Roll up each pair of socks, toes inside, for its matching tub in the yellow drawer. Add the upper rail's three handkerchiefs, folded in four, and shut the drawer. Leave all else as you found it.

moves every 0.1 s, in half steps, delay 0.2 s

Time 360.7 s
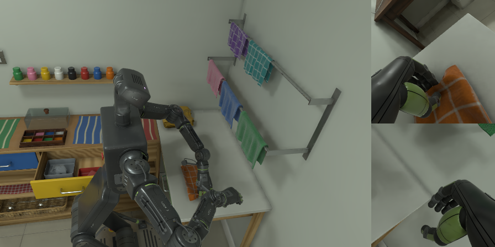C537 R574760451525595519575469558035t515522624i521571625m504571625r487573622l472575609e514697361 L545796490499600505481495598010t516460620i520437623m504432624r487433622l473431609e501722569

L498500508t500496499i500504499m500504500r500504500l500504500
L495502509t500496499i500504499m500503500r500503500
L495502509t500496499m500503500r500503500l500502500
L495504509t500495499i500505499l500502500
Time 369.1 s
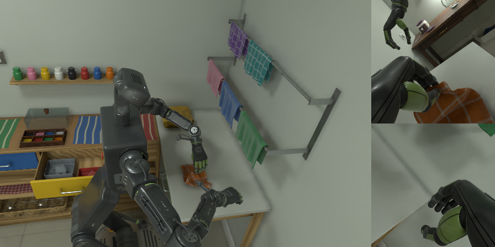C537 R574760451525595519575469558035t515522624i521571625m504571625r487573622l472575609e514697361 L539776512506594467482534592000t517453621i521440626m504445624r487448622l473446609e472728593

L506506443528500504500e570468460
L507514448528500504500
L506522452527500506500
L505530456525500505500
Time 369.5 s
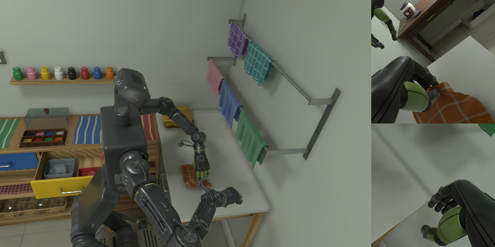C537 R574760451525595519575469558035t515522624i521571625m504571625r487573622l472575609e514697361 L540778500503599487481513597000t517453621i521440626m504445624r487448622l473446609e486722587

L506532460524500503500
L506532466522500502500
L507530471520500504500
L504524478514500502500
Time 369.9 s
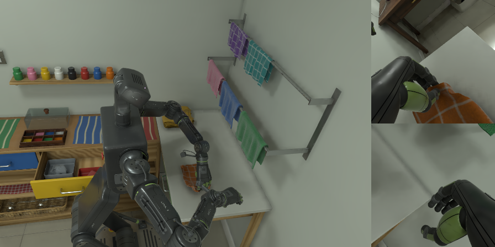C537 R574760450525595519575469558035t515522624i521571625m504571625r487573622l472575609e514697361 L542785492499600507481493598000t517453621i521440626m504445624r487448622l473446609e498719575

L501518488508500500500
L499510496504500501500
hold
hold
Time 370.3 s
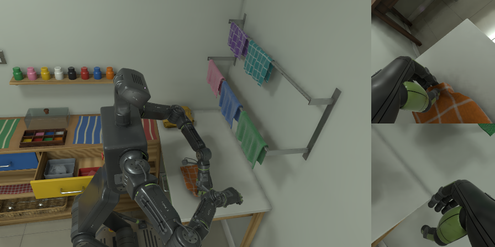C537 R574760450525595519575469558035t515522624i521571625m504571625r487573622l472575609e514697361 L543791488497599517481483597000t517453621i521440626m504445624r487448622l473446609e503720565

hold
Lt501486493i500516494m501504498
L498500499t501488495i500515495
L498502499t500493497i499512496m500502499r500499500l500499500
L500502500501500498500t498504501i499505498m500498500r500494500l500494500
L500502500t497512503i499500499m500495501r500492500l500494500
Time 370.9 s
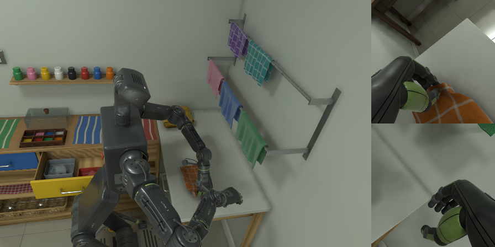C537 R574760451525595519575469558035t515522624i521571625m504571625r487573622l472575609e514697361 L544791488496599517481483597000t518454621i522440626m504445624r487448622l473446609e504720565

Lt498515503i500497499m500493501r500491500l500493500
L498500499t499513503l500494500
L499500498t500508501i500495501m500495500r500495500l500493500
Lt500503500
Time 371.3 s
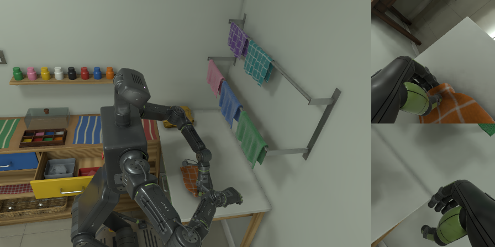C537 R574760451525595519575469558035t515522624i521571625m504571625r487573622l472575609e514697361 L544792487497599517481483597012t515466624i521440625m504439625r487439622l473439609e504721564

Lt500503499i500496500m500496500r500496500l500495500
L499498498t500502500r500497500
Lt500504500i500495500m500496500r500496500l500496500
L497498497r500497500
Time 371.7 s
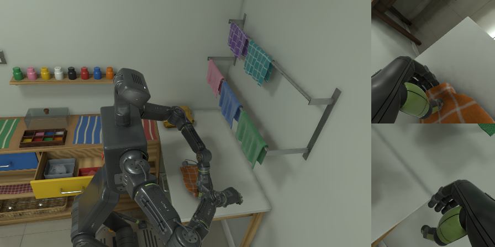C537 R574760451525595519575469558035t515522624i521571625m504571625r487573622l472575609e514697361 L544792487497599517481483597022t515472624i521435625m504434625r487434622l473432609e504721564

L499496498500498500500t500505500i500496500m500496500r500496500l500496500
L499496496r500497500
L499494498t500504500i500496500m500496500r500496500l499496500
L498490499t500503500
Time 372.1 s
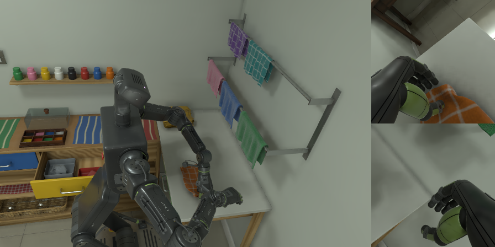C537 R574760451525595519575469558035t515522624i521571625m504571625r487573622l472575609e514697361 L544792486497599517480483597031t515476624i521430625m504430625r487430622l473427609e504721563

L499484502498500499500r500497500l500498500
L498476506494500498500i500499500m500499500l500499500
L498470508492500498500t500501500i500499500m500499500l500499500e496486520
L498470508494500498500
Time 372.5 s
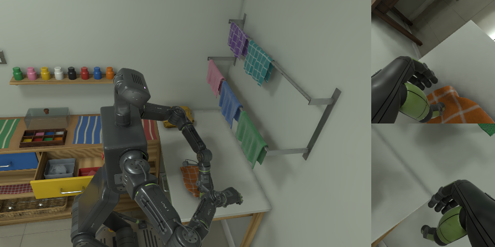C537 R574760450525595519575469558035t515522624i521571625m504571625r487573622l472575609e514697361 L544790486497599516480484597038t515479624i521427625m504427625r487426622l473424609e504721563

L498472508494500498500
L498478506
L497484503
L497492503498500499500
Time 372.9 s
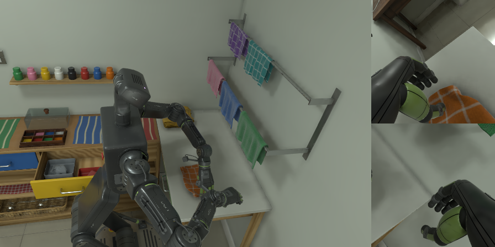C537 R574760451525595519575469558035t515522624i521571625m504571625r487573622l472575609e514697361 L544784487498599511480489597039t515480624i521426625m504426625r487425622l472423609e503718567

L498496501
L498498501
hold
Rt500501500r500499500l500499500 Li500501500m500501500r500501500l500501500
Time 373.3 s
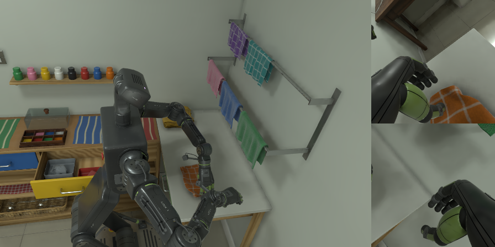C537 R574760451525595519575469558035t515522624i521571625m504571625r487573622l472575609e514697361 L544783487499599510480490597039t515480624i521426625m504426625r487425622l472423609e503717568

L497496510498494499500
R497498503i500499500r500498500l500498500 L498492520496488499500t500499500m501500500r500503500l500502500
R496498505499502502500t500505499i499497499m500499500 L498488535494480498500t501493499i500503499m500501499r500502500l500502500
R494498507498502501500t500502500i500497500m500497500r500498500l500498500 L498486543494472498500t500496500i500504500m500504500r500503500l500503500
R493498508498502501500t500506499i500497500m501498500 L497486545494470498500t501493499i500504500m500502500
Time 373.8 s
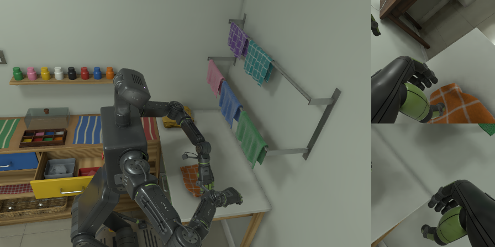C537 R574760451525595519575469558034t515522624i521571625m504571625r487571622l472573609e514697361 L545782490499600508474492596038t515480624i521427625m504427625r487427622l473425609e502717571

R493500510498502501500t500501500m500498500r500498500l500498500 L497488545494470498500t500499500m500503500r500503500l500503500
R493500510499502502500t500505499i500498499 L497488545492470498500t500496500i500502500m500501500
R492500512499504502500t500500501i500499500m500498500r500498500l500498500 L497490545494470498500t501489498i500506499m500503500r500503500l500503500e468494538
R492502514497504503500t500503500i500498500 L497490545494470498500t500499500i500501500m500501500
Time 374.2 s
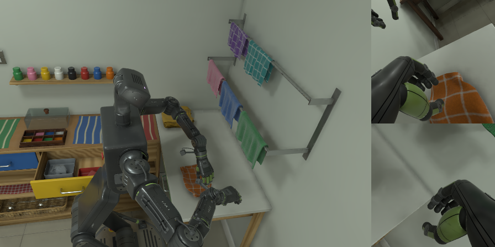C537 R573760452523596517577471557026t515527624i521567625m504569625r487569622l472571609e515697362 L544779499499600503453496588028t515474624i521431625m504430625r487430622l473428609e495717580

R491502516497504503500t500499501i500500501m500498500 L498492543495470496500t500493498i500505499m500504499l500502500
R490502518498504501500t500504499i500498500l500499500 L500492544497470497500t499503501i500499500m499500500
R489504517497506503500t500498500i500501500 L497494545497470497500t500496500i500503500m500501500
R488504519497506503500 L498496543499470498500t499506502i500498501
